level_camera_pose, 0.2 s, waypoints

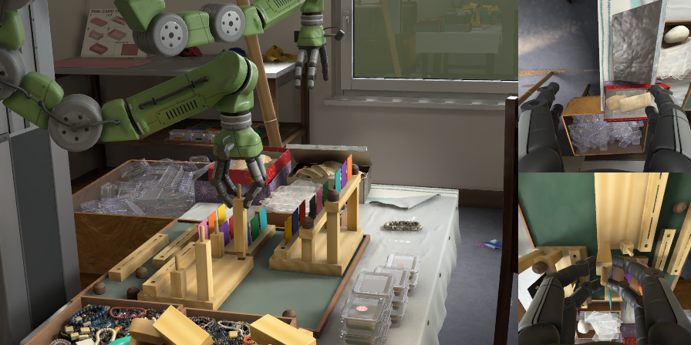R -50 463 1456, 2 100 5, -95 1 30, 18, tips 18 -17 147, 18 17 147, -18 8 143, -18 -8 143. L 137 327 2090, 0 100 0, -35 0 -94, 126, tips 18 74 147, 18 -74 147, -18 -74 147, -18 74 147. Base. Camera 621, -1 27 96, 100 3 0
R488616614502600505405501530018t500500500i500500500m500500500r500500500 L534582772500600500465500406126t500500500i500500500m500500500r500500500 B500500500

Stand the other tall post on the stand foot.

R488616614503600507405501532003t500507498i500490497
